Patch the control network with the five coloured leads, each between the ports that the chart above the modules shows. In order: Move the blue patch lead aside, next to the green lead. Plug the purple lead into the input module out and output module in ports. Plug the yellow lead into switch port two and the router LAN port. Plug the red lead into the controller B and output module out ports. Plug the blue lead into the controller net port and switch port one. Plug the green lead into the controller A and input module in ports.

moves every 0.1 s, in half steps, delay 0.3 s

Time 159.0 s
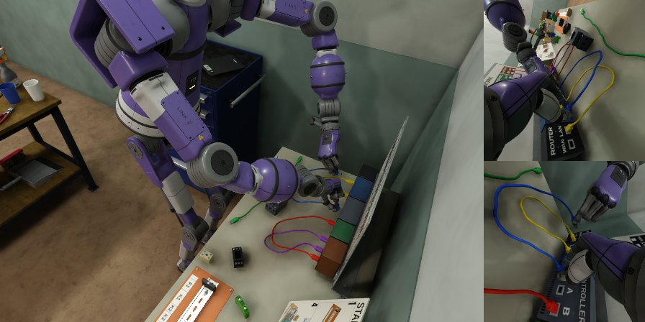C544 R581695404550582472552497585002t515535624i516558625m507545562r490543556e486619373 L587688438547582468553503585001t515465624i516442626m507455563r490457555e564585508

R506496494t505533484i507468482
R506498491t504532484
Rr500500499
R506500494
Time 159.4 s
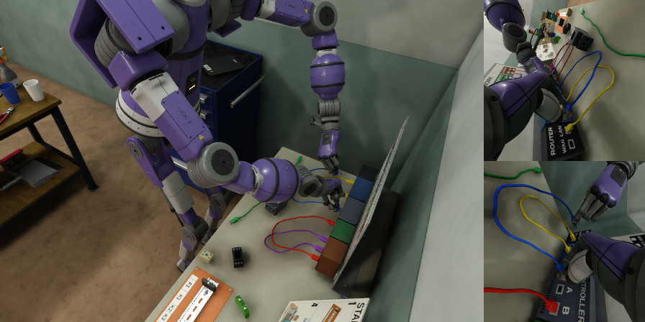C544 R582695404550582472552497585001t516536624i516558625m507545563r490543556e486619373 L587688438547582468553503585001t515465624i516442626m507455563r490457555e564585508

R504500495
hold
R502500496
hold
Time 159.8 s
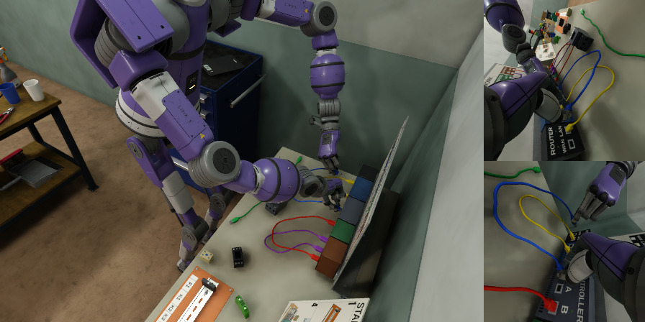C544 R582695403550582472552497585000t516536623i516558625m507545563r490543556e487618373 L586688438548582468553503585001t515465624i516442626m507455563r490457555e564585508

hold
R495502503t502529487i506470485m500500499
R486504508t501524490i505475488
R485504509t502521492i504478490
R488500507t502518493i504480492
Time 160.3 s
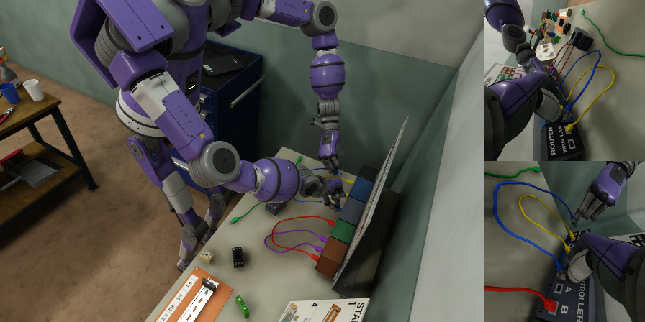C544 R582695403550582472552497585000t516536623i516558625m507545563r490543556e487618373 L587688438548582468553503585001t515465624i516442626m507455563r490457555e564585508

R493500504t502517494i503482493
Rt503515495i500483493
Rt505514495i498484493
Rt506514495i500485494
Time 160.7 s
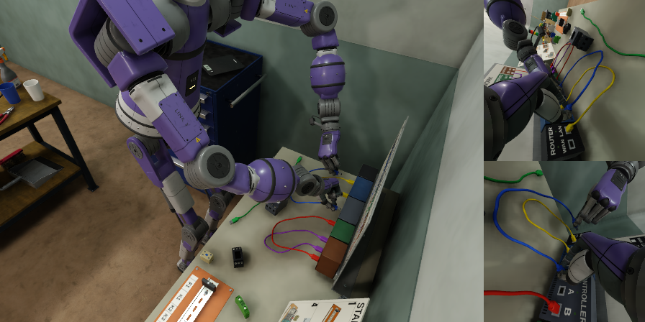C544 R580695405550582472552497585000t515536624i519558625m507545562r490543556e484621373 L587688438547582468553503585001t515465624i516442626m507455563r490457555e564585508

Rt505514496i501486495
Rt504514496i501487495
hold
R499500498504504495500
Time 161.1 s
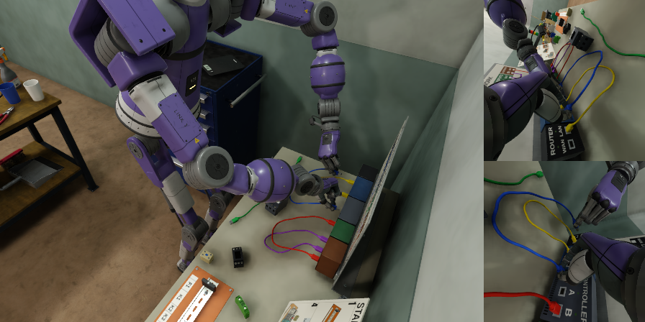C544 R579696405550582472553497585001t514535624i517557625m507545562r490543556e483621373 L587688438547582468553503585001t515465624i516442626m507455563r490457555e564585508

R497500495513508490500
R496500493514508492500t502513495i502487495
R505498492
R508500498
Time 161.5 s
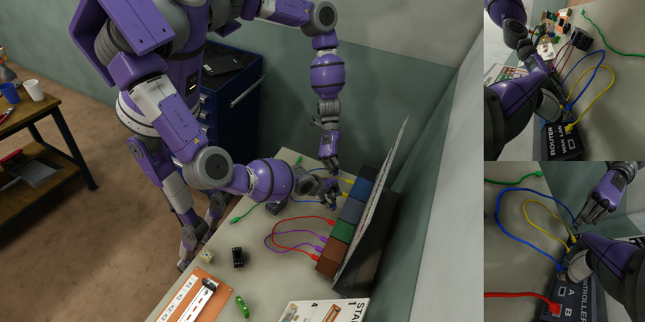C544 R579695405551582472553496584002t516535624i516558625m507545562r490543556e482622373 L587688438547582468553503585001t515465624i516442626m507455563r490457555e564585508

R506500499t501513496
R505500497
R505500497
R503500498
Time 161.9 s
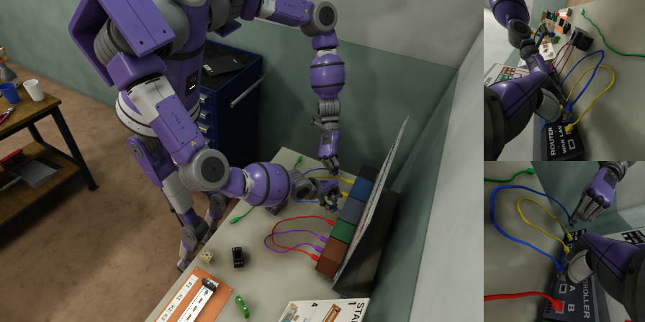C544 R580695404553581475556489582002t516535624i516558625m507545562r490543556e481623373 L586688438547582468553503585001t515465624i516442626m507455563r490457555e564585508

hold
hold
hold
R497500502
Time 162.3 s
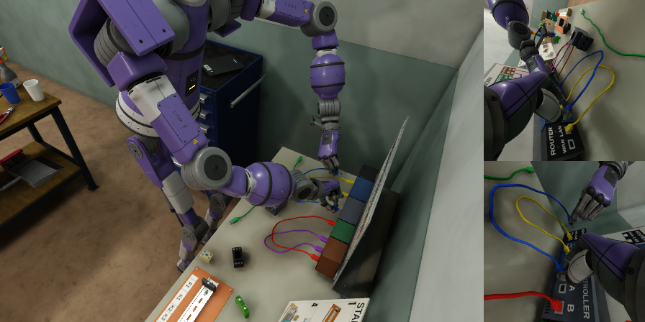C544 R581695403553581475556489582002t516534624i516557625m507545562r490543556e482622373 L586688438547582468553503585001t515465624i516442626m507455563r490457555e564585508

R493500504
R490502506
R491500505
R493500504
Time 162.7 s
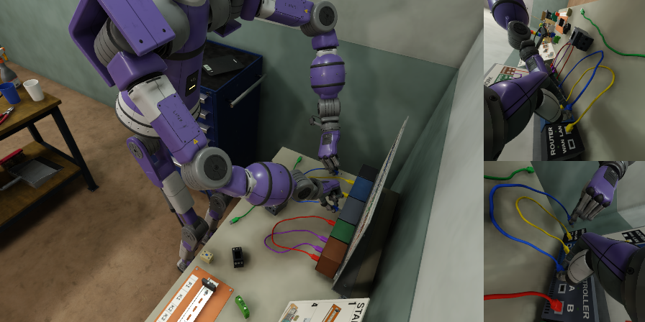C544 R580695404553581475556489582002t516534624i516557625m507545562r490543556e482622373 L587688438547582468553503585001t515465624i516442626m507455563r490457555e564585508

hold
hold
hold
hold
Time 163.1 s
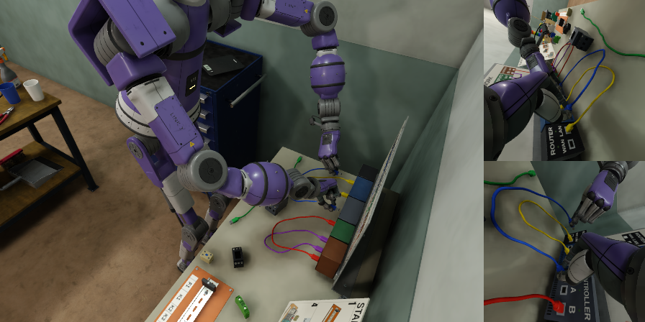C544 R579695405553581475556489582002t516534624i516557625m507545562r490543556e480624373 L587688438547582468553503585001t515465624i516442626m507455563r490457555e564585508

R506498501491496505500
R510498501485492509500
R512500500488492507500
R509502495
R507500496
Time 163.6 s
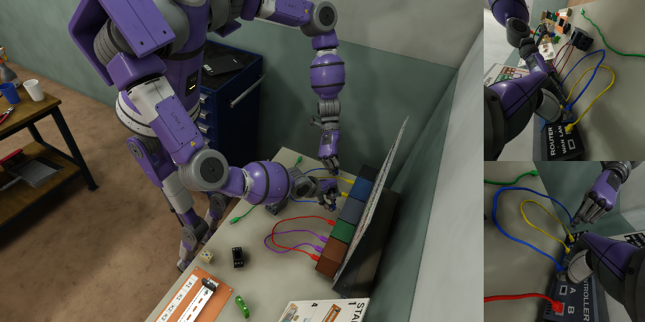C544 R579695405552581474555491583002t516534624i516557625m507545562r490543556e481623373 L586688438547582468553503585001t515465624i516442626m507455563r490457555e564585508

R505500497
R505498497
R507498496
Rt499514496i502488496
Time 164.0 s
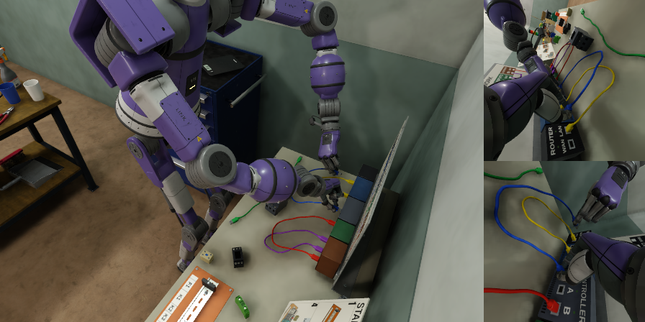C544 R581696404550582471552498585002t516534624i516557625m507545562r490543556e485620373 L587688438547582468553503585001t515465624i516442626m507455563r490457555e564585508

hold
hold
hold
Rt497512496i502486495
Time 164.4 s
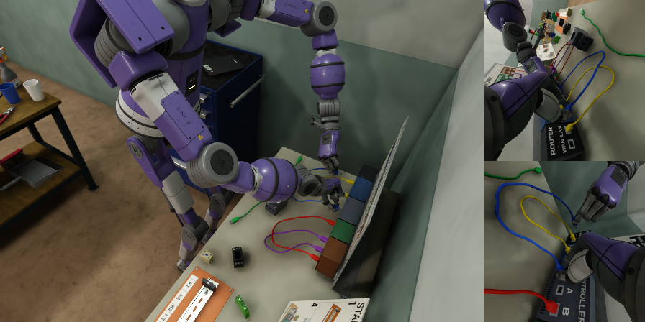C544 R581695404550582472552497585002t518535624i516558625m507545562r490543556e486620373 L586688438547582468553503585001t515465624i516442626m507455563r490457555e564585508

R501500497
R496500500 Lt502488496i503514495
R492500502
R490500504
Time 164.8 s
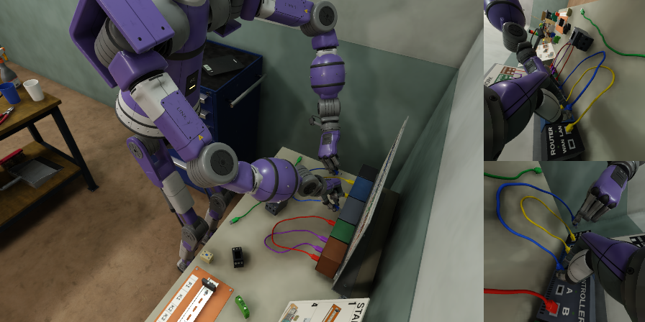C544 R581695404550582472552497585001t518536624i516558625m507545562r490543556e486620373 L586688438548582468553503585001t515465624i516442626m507455563r490457555e564585508

R491502505
R497500502
hold
hold
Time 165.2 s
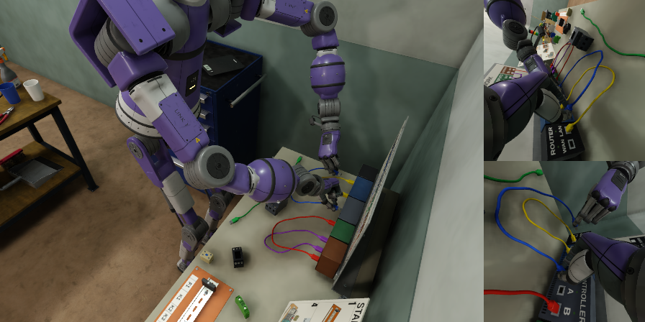C544 R580695405550582471553498585001t514535624i516558625m507545562r490543556e484621373 L587688438547582468553503585001t516465624i517443626m507455563r490457555e564585508

hold
R499502498502500499500
R500504496503500498500
R504504495t503512496
R507502496
R505500497
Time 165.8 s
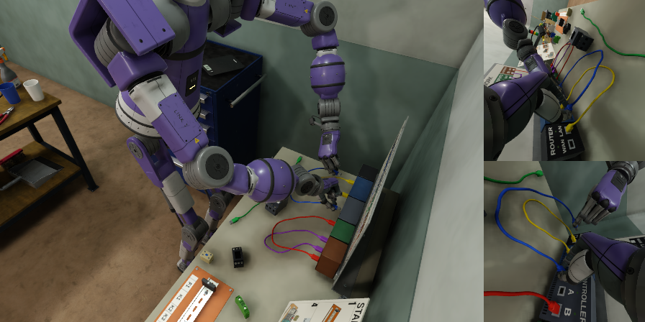C544 R580695405550582472552497585001t514535624i516558625m507545562r490543556e483621373 L587688438547582468553503585001t516465624i517443626m507455563r490457555e564585508

R505500497
R505500497
R505500497
Lt503487496i501514495
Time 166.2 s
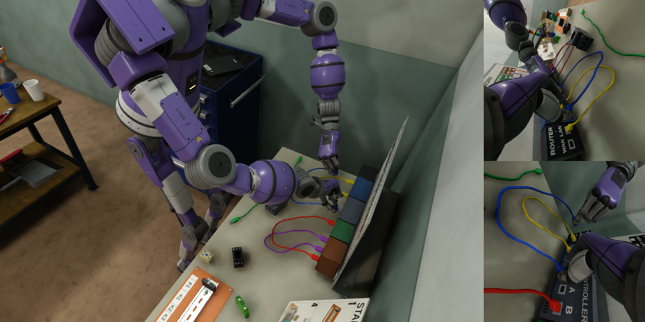C544 R581696404551582473552496585002t514535624i516558625m507545562r490543556e485620373 L587688438547582468553503585001t516465624i517443626m507455563r490457555e564585508

R502500496
hold
hold
hold
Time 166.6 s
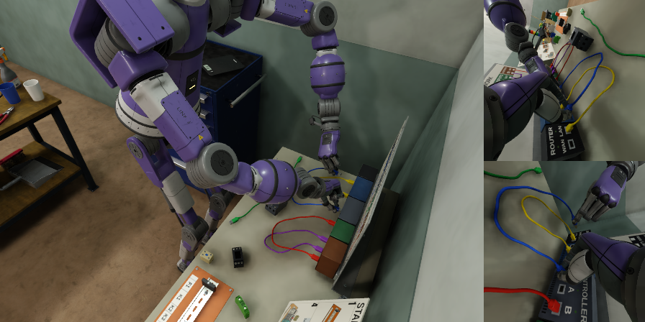C544 R581696404551582473552496585001t515535624i516558625m507545562r490543556e486619373 L586688438547582468553503585001t516465624i517443626m507455563r490457555e564585508

R503498498498502501500t502516494i503483493m500500501
R505498497497502502500t503527488i505473486r500500501
R509498495t504533484i507468482
R509498492t505534483i507467482
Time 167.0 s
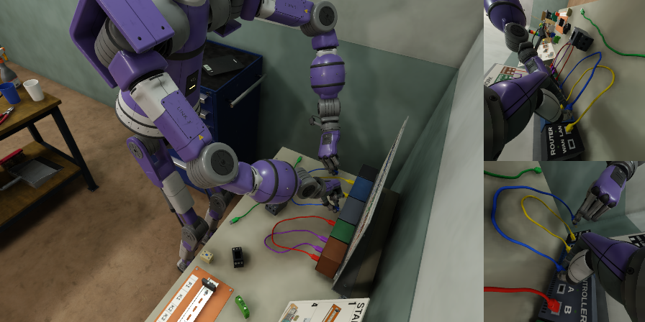C544 R581696404551582473552496585001t515535624i516558625m507545562r490543556e486619373 L587688438547582468553503585001t517466624i517443626m507455563r490457555e564585508

hold
R505500492500500500500r500500499
R504500495
hold
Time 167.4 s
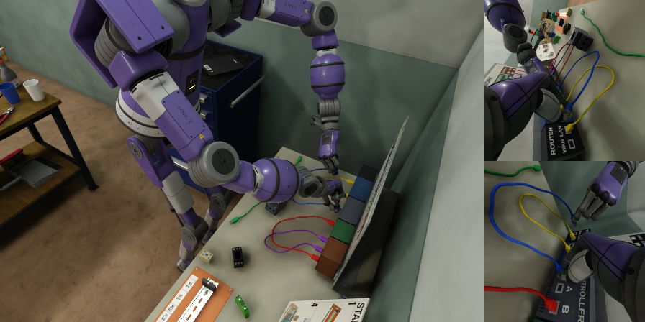C544 R582695403550582472553497585000t515536624i516557625m507545563r490543557e487619373 L586688438548582468553503585001t517466624i517443626m507455563r490457555e564585508

R502502496
hold
hold
hold
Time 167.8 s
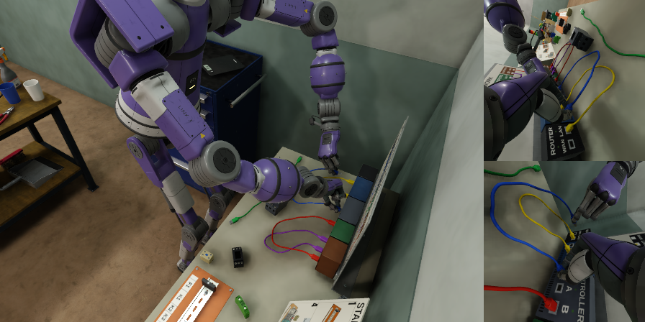C544 R582695403550582472553497585000t515536624i516557625m507545563r490543556e487618373 L586688438548582468553503585001t517466624i517443626m507455563r490457555e564585508

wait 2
R504500495
R508498490
R514496484
R518496480
R516496481
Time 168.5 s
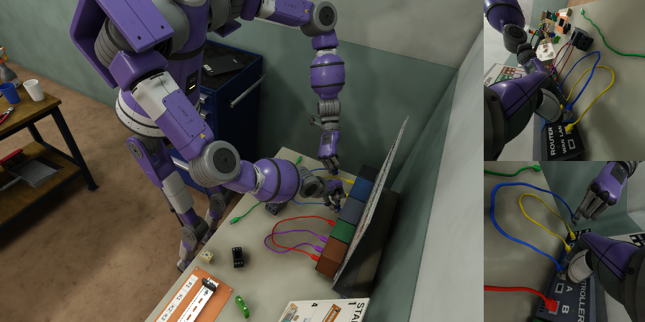C544 R582696403550582472553497585000t515536624i516557625m507545563r490543556e487618373 L586688438548582468553503585001t517466624i517443626m507455563r490457555e564585508

R514494480t502532484i507467481 Lt501487496
R513496483t503533483
R505498490
R500500496
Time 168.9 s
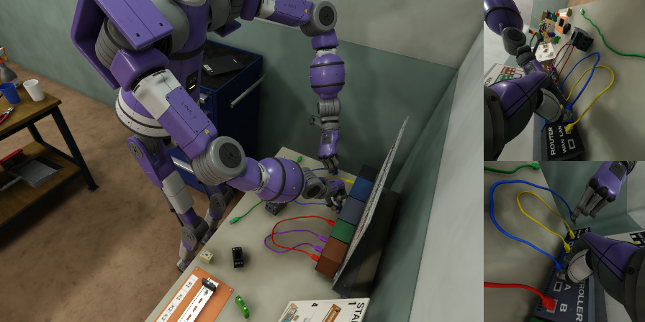C544 R584695402550582472552497585000t517537624i516558625m507545563r490543556e490616373 L586688438548582468553503585001t517466624i517443626m507455563r490457555e564585508

R500502496
hold
hold
hold
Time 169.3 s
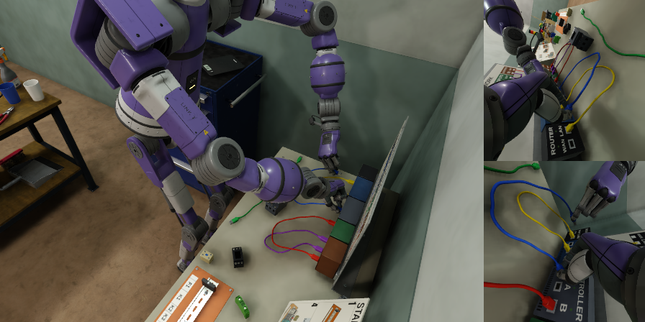C544 R584695402550582472552497585000t517536624i516558625m507545563r490543555e489617373 L587688438548582468553503585001t517466624i517443626m507455563r490457555e564585508

R500500500500500500500
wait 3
Rt504529486i506471485
R501500497t501513496i502487496
R501500494t500499500i500501500
Rt500499500
Rt500498500i500501500
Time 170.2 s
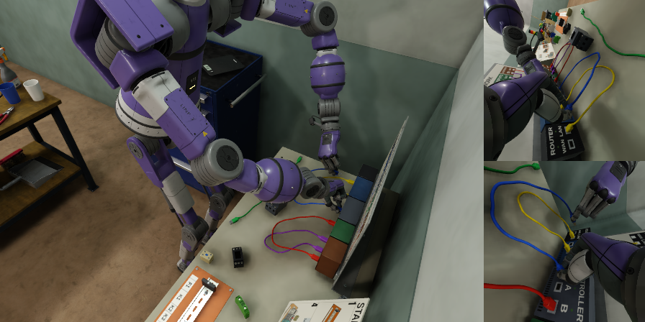C544 R583695403550582472552497585000t516536624i516558625m507545563r490543555e489617373 L587688438547582468553503585001t517466624i517443626m507455563r490457555e564585508

Rt500498500i500501500
Rt500498500
Ri500500499
R498500501
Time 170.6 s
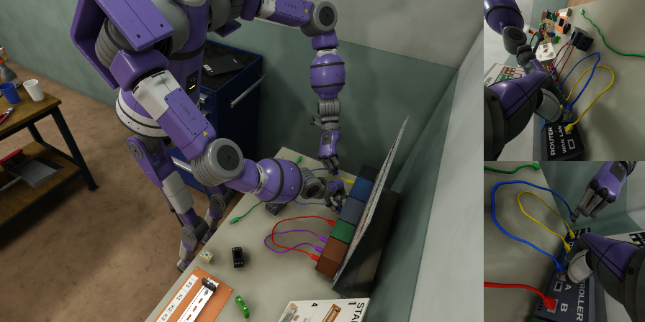C544 R583695402550582472552497585004t516534624i516561626m507545563r490543555e489617373 L586688438547582468553503585001t517466624i517443626m507455563r490457555e564585508

R493490504
R486478508
R476470510 L495500489
R463464513t500499500m500498503r500499504 L490502476e494518501
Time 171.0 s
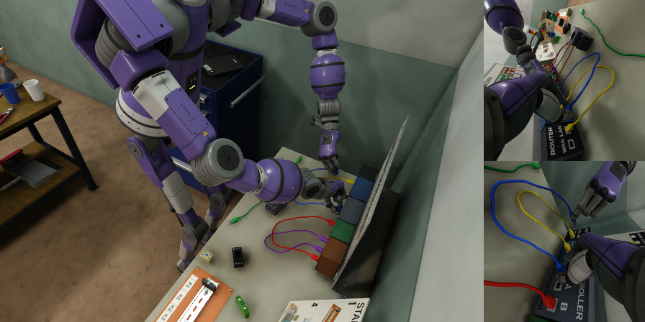C544 R583695402550582472553497585006t516533624i516562625m507545563r490543556e489617373 L587688438547582468553503585001t517466624i517443626m507455563r490457555e564585508

R441464511500506500500t499499500m500499503r500498506 L498512466
R423466508498514501500i499501500m499499507r500497507 L514522466
R414476501498522501500m499500506r500499506 L525524468
R412486495500530500500m500500504r500500504 L529524478e499524463
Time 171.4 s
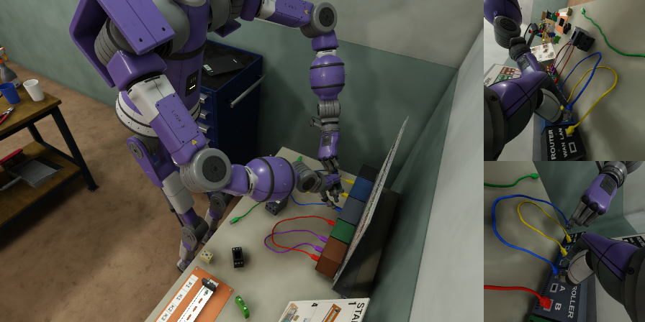C544 R578689404550582472553497585006t516532624i516561625m507544564r490542556e481621369 L586689435547582468553503585001t517466624i517443626m507455563r490457555e564587508

R409494493498536501500m500500502 L526518484e495522477
R406496492498536501500m500500502r500500501 L517512490
R407496494498536501500m500500502r500500501 L510504494t500487496
R409500493498536501500m500500502
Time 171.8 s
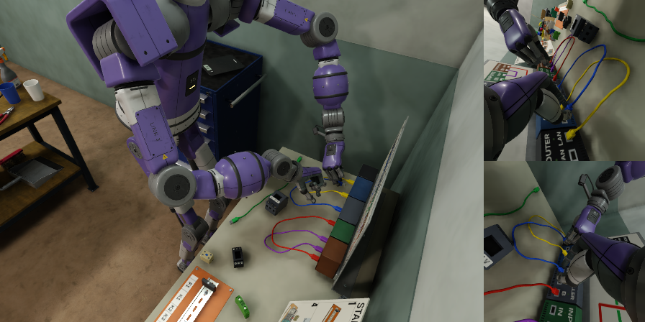C544 R560684404545582464565498576006t515532624i515563625m506543571r490540564e460630369 L590694429547582468553503585001t516466624i517443626m507455563r490457555e564592499

R410498494498536501500m500500502
R410498494498536501500
R417498495499532503500e429500534
R430498496499528503500
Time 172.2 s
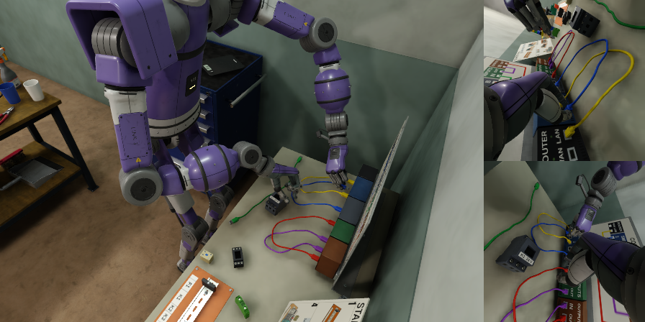C544 R543683402535582455581498559006t515532624i515563625m507543572r490540566e439636376 L592695427547582468553503585001t516466624i517443626m507455563r490457555e564594497

R446500496498522501500
R464502499498514501500
R479500501
R494500501500502500500
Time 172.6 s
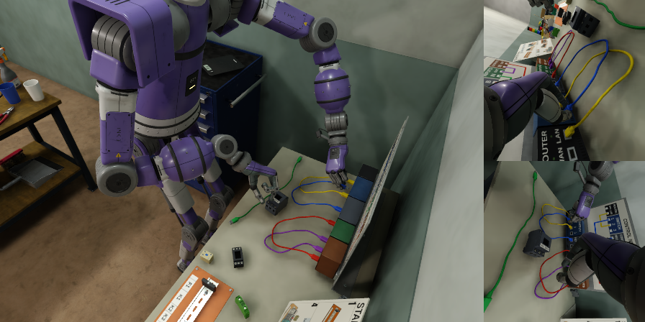C544 R522681400520582447594500534006t515532624i515563625m507543574r490540566e423637384 L592695427547582468553503585001t515466624i517443626m507455563r490457555e564593497

hold
hold
L506500499498500501500t503487496
L510500496498500504500
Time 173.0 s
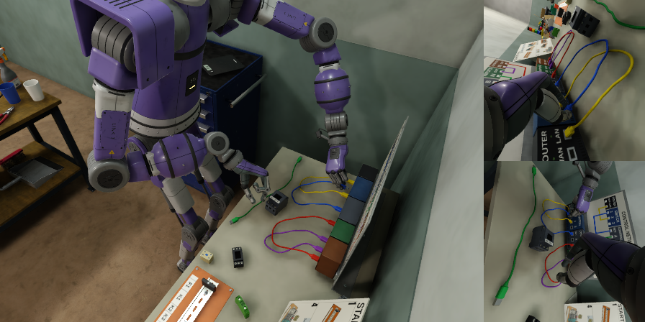C544 R517681399516582445596500528006t515532624i515563625m507543574r490540566e418636386 L592695427547582468553503585001t515466624i517443626m507455563r490457555e564594497

R500500500 L510500494e499504491
L509500495e497506499
L505500497e498504501
L505498497e499502498
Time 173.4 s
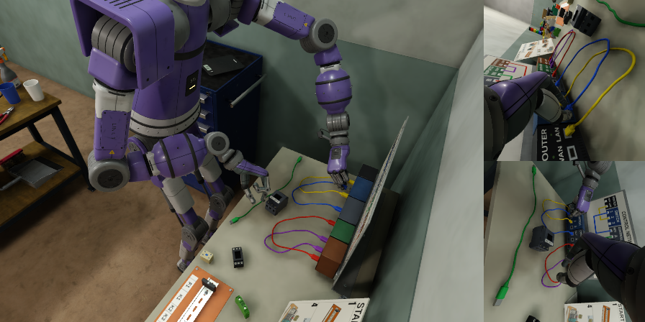C544 R517682399516582445596500528006t515532624i515563625m507543574r490540566e418636387 L594695427546582467553504585002t516466624i517443626m507455563r490457555e564594495

L505498497e499504498
L507500496e499504498
Lt499487496e499504498
hold
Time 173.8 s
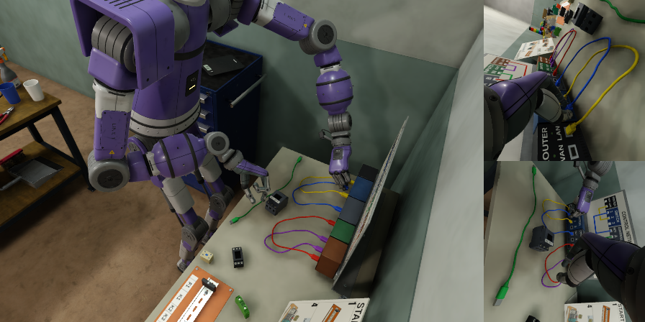C544 R517681399516582445596500528006t515532624i515563625m507543574r490540566e418636386 L595695426546583467553504585002t517466624i517443626m507455563r490457555e563595495

L505498497
hold
hold
L499500498501500497500
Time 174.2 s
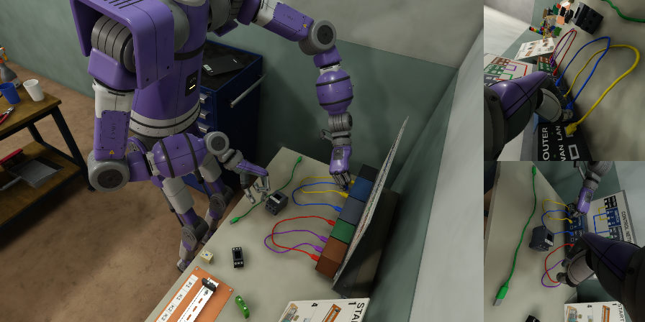C544 R516681399516582445596500528006t515532624i515563625m507543574r490540566e418636386 L595695426546583467553504585001t518466624i517443626m507455563r490457555e563595495

L496500500501500494500
L496500500
L497500502
L500500500
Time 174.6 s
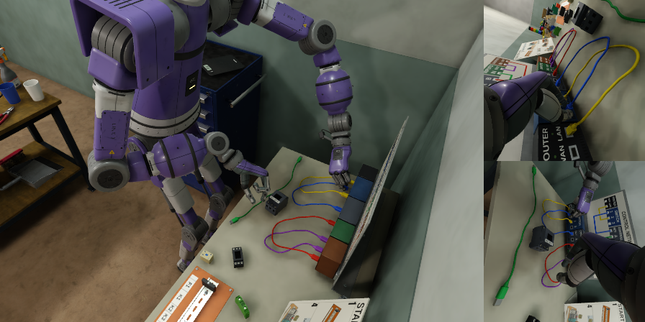C544 R517681399516582445596500528006t515532624i515563625m507543574r490540566e418636386 L594695426547582468553503585001t517466624i517443626m507455563r490457555e563595496

L502500499
L502500496
L505500497
L507500496
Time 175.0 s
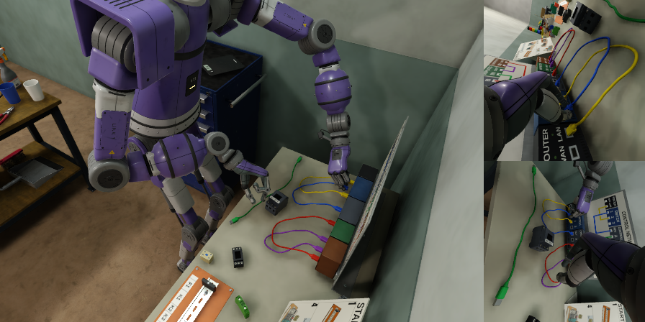C544 R517682399516582445596500528006t515532624i515563625m507543574r490540566e418636386 L594695426548582468553503585001t516466624i517443626m507455563r490457555e563595497

L509500495
hold
hold
Lt497488496
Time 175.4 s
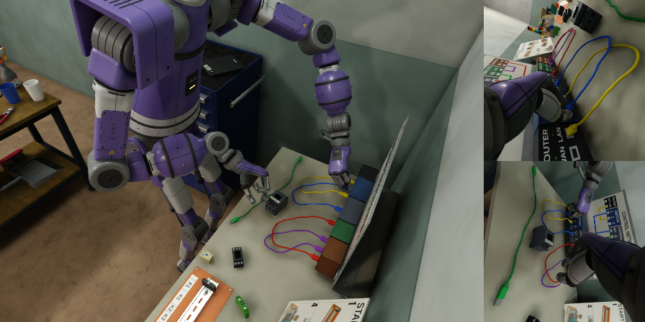C544 R516681399516582445596500528006t515532624i515563625m507543574r490540566e418636386 L594695426548582468553503585001t517466624i517443626m507455563r490457555e563595496

hold
hold
L501498502
L498496504
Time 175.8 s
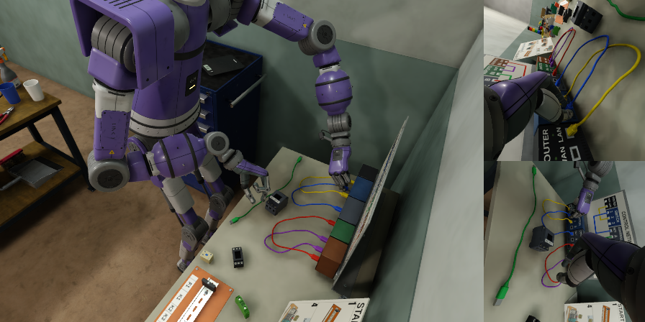C544 R516681399516582445596500528006t515532624i515563625m507543574r490540566e418636386 L594695425547582468553503585001t518466624i517443626m507455563r490457555e563595496

L498498504
hold
hold
L501500497
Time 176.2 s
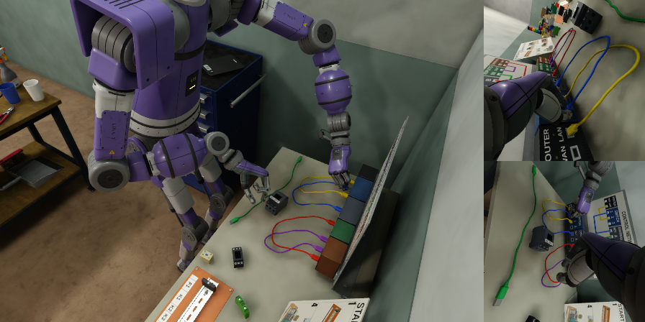C544 R517681399516582445596500528006t515532624i515563625m507543574r490540566e418636386 L594695426548582468553503585001t516466624i517443626m507455563r490457555e563595497

L504500495
L505500497
L505498497
L507498496
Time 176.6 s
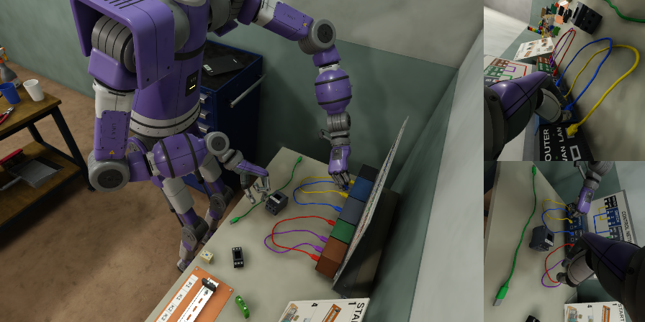C544 R517681399516582445596500528006t515532624i515563625m507543574r490540566e418636386 L594695426548582468553503585001t515466624i517443626m507455563r490457555e563595497

hold
hold
hold
L506498499t502479491i504522490m500500501r500500501
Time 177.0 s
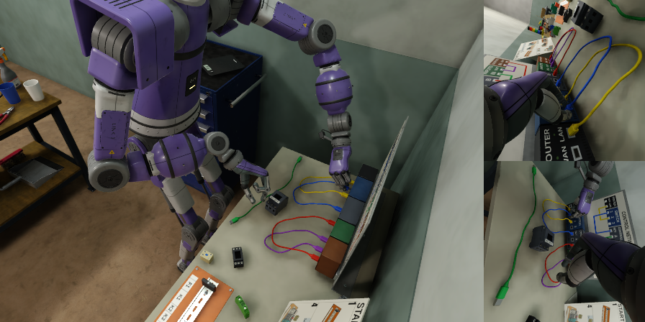C544 R516681399516582445596500528006t515532624i515563625m507543574r490540566e418636386 L595695425548582468553503585001t516466624i517443626m507455563r490457555e563595496

L510494496t503468484i506533482
L516492492t503467484i507533481
L523492488t503467484i507534481m500500499
L525492487
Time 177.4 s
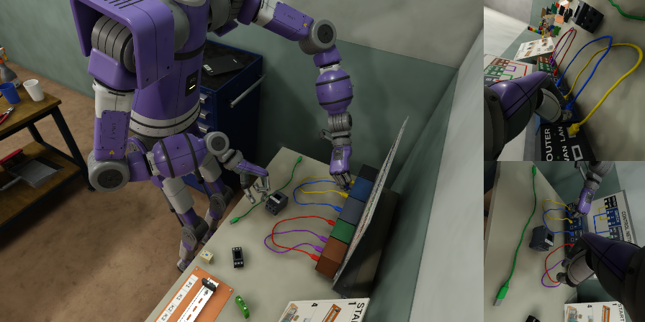C544 R516681399516582445596500528006t515532624i515563625m507543574r490540566e418636386 L595694425547582468553503585001t516465624i516443625m507455563r490457556e563595496

L528494488r500500499
hold
hold
L514504496
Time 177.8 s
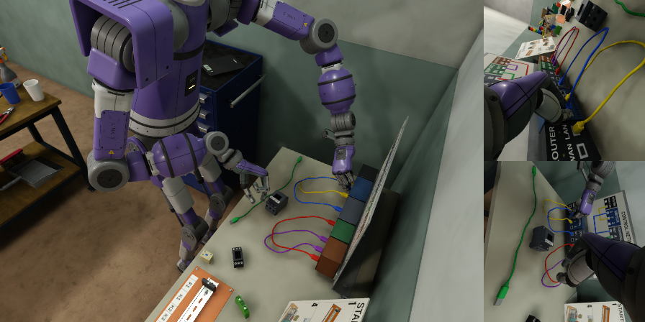C544 R516681400516582445596500528006t515532624i515563625m507543574r490540566e418636387 L596693424547582468553503585000t517464623i517443625m507455563r490457556e564594494

L506506499
L506506499
hold
hold
